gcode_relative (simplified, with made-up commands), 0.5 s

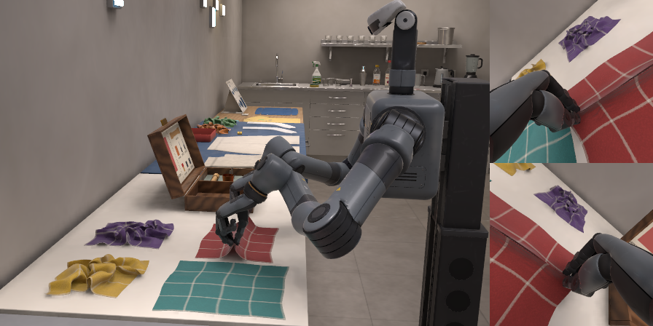R 478 -133 900, 1 2 -100, 100 6 1, 0, tips 16 35 124, 24 50 125, 6 51 125, -13 42 57. L 468 105 900, -1 -2 -100, -100 -7 1, 0, tips 17 -36 124, 24 -51 125, 6 -50 123, -13 -42 57. Base. Camera 224 1499 1415, 15 -97 -21, -99 -15 1

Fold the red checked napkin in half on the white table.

T1 G91 G1 X17.5 Y1.0 Z53.7
T2 G91 G1 X18.5 Y0.8 Z53.6
T2 M100 (ring) -0.1 -1.0 -0.9
